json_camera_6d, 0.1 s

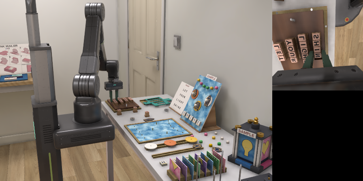R -144 60 1962, 0 96 28, -94 10 -33, 24. Base. Camera 653, -1 -96 -28
{"arm": {"position": [-0.144, 0.060, 1.962], "rotation": [0.341, 0.266, -0.902, -0.940, 0.101, -0.326], "gripper": 0.024}, "base": [0.000, 0.000, 0.000]}

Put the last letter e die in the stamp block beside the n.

{"arm": {"position": [-0.144, 0.045, 1.957], "rotation": [0.342, 0.266, -0.901, -0.940, 0.102, -0.327], "gripper": 0.024}, "base": [0.000, 0.000, 0.000]}
